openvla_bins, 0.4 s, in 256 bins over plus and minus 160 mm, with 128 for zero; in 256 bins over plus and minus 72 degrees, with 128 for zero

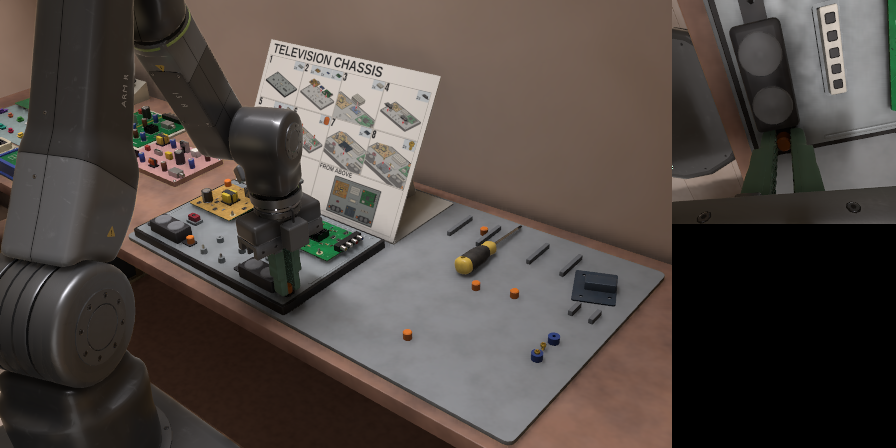R -69 83 1083, 7 86 50, 77 -37 52, 11. Base. Camera 1355, -7 -86 -50

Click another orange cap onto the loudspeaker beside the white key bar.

128 136 132 128 128 128 0 128 128 128
